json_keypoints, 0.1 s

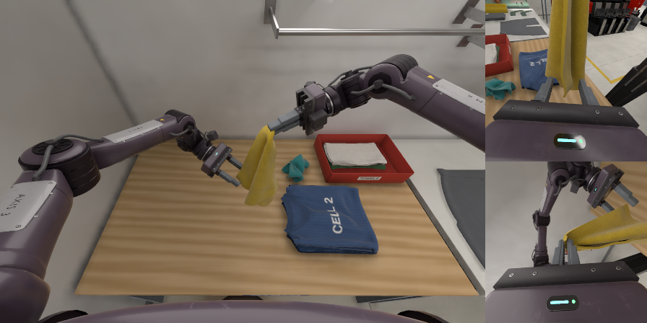R 493 -77 524, -29 90 -31, 9 -29 -95, 6. L 504 7 304, -42 -81 -41, -89 46 0, 50. Base. Head 0 50. Camera 135 -1 830, 64 0 -77, 0 -100 0
{"right": {"points": [527.9, -185.1, 560.6, 491.4, -72.8, 535.9, 493.8, -80.3, 511.5]}, "left": {"points": [554.9, 104.1, 353.6, 473.0, 23.4, 304.5, 535.2, -9.1, 304.4]}, "base": [0.0, 0.0, 0.000], "head": [0.001, 0.875]}

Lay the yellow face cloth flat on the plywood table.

{"right": {"points": [527.9, -184.8, 560.7, 491.3, -72.2, 536.7, 493.8, -80.2, 511.0]}, "left": {"points": [554.2, 104.5, 353.8, 474.6, 22.7, 304.6, 532.3, -7.5, 304.6]}, "base": [0.0, 0.1, 0.000], "head": [0.001, 0.877]}
